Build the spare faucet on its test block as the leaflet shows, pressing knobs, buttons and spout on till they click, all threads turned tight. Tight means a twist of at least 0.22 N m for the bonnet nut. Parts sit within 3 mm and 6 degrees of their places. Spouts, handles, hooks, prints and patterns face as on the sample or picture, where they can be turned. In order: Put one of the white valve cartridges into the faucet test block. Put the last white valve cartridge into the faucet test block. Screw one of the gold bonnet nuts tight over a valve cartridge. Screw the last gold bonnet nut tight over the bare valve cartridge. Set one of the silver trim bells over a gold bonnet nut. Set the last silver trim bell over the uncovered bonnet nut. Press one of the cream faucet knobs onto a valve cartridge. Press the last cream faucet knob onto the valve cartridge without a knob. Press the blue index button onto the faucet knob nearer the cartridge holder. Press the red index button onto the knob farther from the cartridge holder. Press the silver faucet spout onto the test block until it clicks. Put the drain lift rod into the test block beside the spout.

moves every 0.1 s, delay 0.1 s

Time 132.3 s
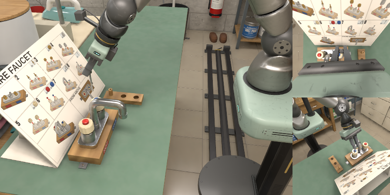C538 R452608413447585508514500599014e550518449

R492514470
R496514485500501500500
R499509495
hold
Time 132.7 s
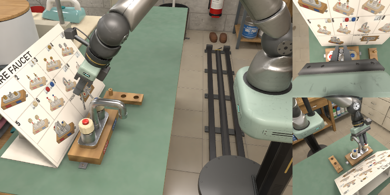C538 R449614402447584510518500598014e545523443

hold
hold
R500505500
R500511500
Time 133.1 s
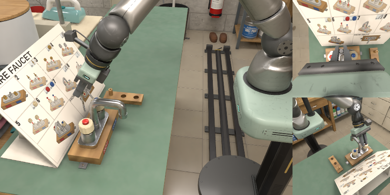C538 R449615402447584510518500598014e545523443

R500517500
R500520500
R500518501
R501515500
